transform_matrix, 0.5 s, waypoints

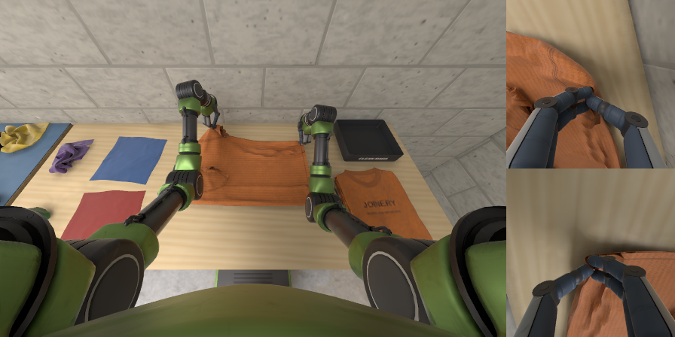R 681 -249 60, 0 0 -100, -98 -21 0, 0, tips 0 -5 141, 12 6 144, -12 7 144. L 737 197 118, 1 0 -100, 87 -50 1, 0, tips 0 3 140, 12 -6 144, -12 -7 144. Base. Head 0 58. Camera 104 0 721, 53 0 -85, 0 -100 0
right matrix: 0.210 -0.978 -0.003 0.681 -0.978 -0.210 -0.002 -0.249 0.001 0.003 -1.000 0.060; gripper: 0.000; thumb: 0.000 -0.005 0.141; index: 0.012 0.006 0.144; middle: -0.012 0.007 0.144
left matrix: 0.501 0.865 0.014 0.737 0.865 -0.501 -0.002 0.197 0.005 0.014 -1.000 0.118; gripper: 0.000; thumb: 0.000 0.003 0.140; index: 0.012 -0.006 0.144; middle: -0.012 -0.007 0.144
base: 0.000 0.000 0.000
head: 0.000 1.011

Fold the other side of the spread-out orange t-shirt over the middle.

right matrix: 0.209 -0.978 0.001 0.691 -0.978 -0.209 -0.002 -0.249 0.002 -0.001 -1.000 0.048; thumb: 0.000 0.010 0.133; index: 0.012 -0.007 0.138; middle: -0.012 -0.006 0.138
left matrix: 0.501 0.865 0.005 0.755 0.865 -0.501 -0.002 0.197 0.000 0.005 -1.000 0.097; thumb: 0.000 -0.010 0.133; index: 0.012 0.006 0.138; middle: -0.012 0.005 0.138
